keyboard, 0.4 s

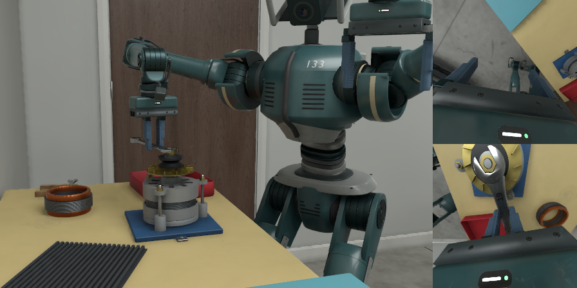R -155 199 1162, 0 100 0, -85 0 -52, 20. L 266 25 749, 0 100 0, -78 0 62, 110. Base. Camera 381, 0 17 99, 100 -1 0

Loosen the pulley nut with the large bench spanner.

R> a10 s8 q8 x20
